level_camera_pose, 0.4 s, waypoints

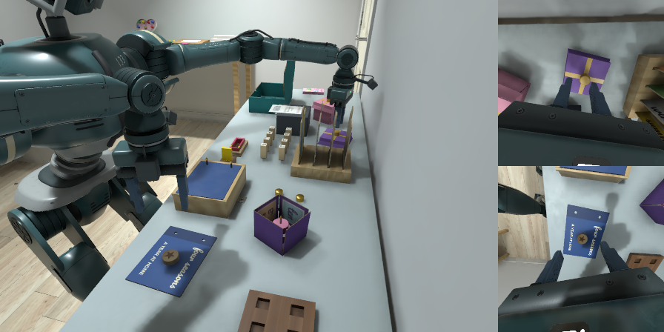R -164 342 449, 1 100 0, 100 -1 6, 70. L 291 403 961, 0 100 0, -48 0 -88, 33. Base. Camera 470, -1 51 86, 100 2 0
R459586362501600500600499506070 L573601490500600500452500412033 B500500500

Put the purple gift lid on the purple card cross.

L572607488
